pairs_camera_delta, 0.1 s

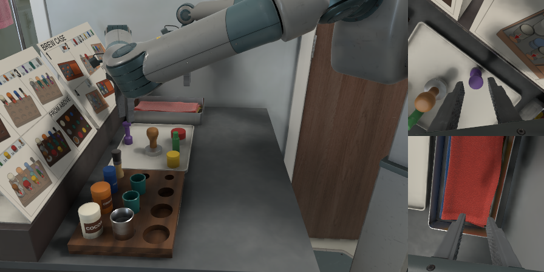R -68 -221 1364, -2 89 45, 3 -45 89, 39. L -262 -68 1134, -2 89 46, -69 -35 64, 44. Base. Camera 571, 1 -89 -46

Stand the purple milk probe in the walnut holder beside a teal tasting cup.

R: position x=+0 y=+0 z=+0 | L: position x=+0 y=+4 z=+3 | base forward=+0 left=+0 turn_left=+0.0
